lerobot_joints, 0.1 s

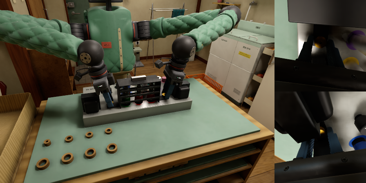R joints 115 41 -113 111 -70 65 -19, 729 -92 84, 3 24 -97, -99 13 0, 29. L joints 111 47 -109 110 111 -71 -39, 727 151 82, -3 -24 -97, -99 13 -1, 29. Torso joints 488. Base. Camera 1303 -130 470, -83 22 -51, 25 97 0
{"right_j1.pos": 114.9, "right_j2.pos": 40.7, "right_j3.pos": -112.9, "right_j4.pos": 110.7, "right_j5.pos": -70.3, "right_j6.pos": 64.8, "right_j7.pos": -19.5, "right_grip.pos": 27, "left_j1.pos": 111.3, "left_j2.pos": 46.8, "left_j3.pos": -108.9, "left_j4.pos": 110.2, "left_j5.pos": 110.7, "left_j6.pos": -70.7, "left_j7.pos": -39.2, "left_grip.pos": 27, "t1.pos": 487.7, "forward.pos": 0.0, "left.pos": 0.0, "turn_left.pos": 0.0}

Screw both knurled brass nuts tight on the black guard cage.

{"right_j1.pos": 112.0, "right_j2.pos": 40.3, "right_j3.pos": -109.8, "right_j4.pos": 107.7, "right_j5.pos": -66.4, "right_j6.pos": 70.0, "right_j7.pos": -43.9, "right_grip.pos": 26, "left_j1.pos": 113.7, "left_j2.pos": 47.3, "left_j3.pos": -111.2, "left_j4.pos": 113.0, "left_j5.pos": 106.2, "left_j6.pos": -66.9, "left_j7.pos": -14.5, "left_grip.pos": 34, "t1.pos": 487.1, "forward.pos": 0.0, "left.pos": 0.0, "turn_left.pos": 0.0}
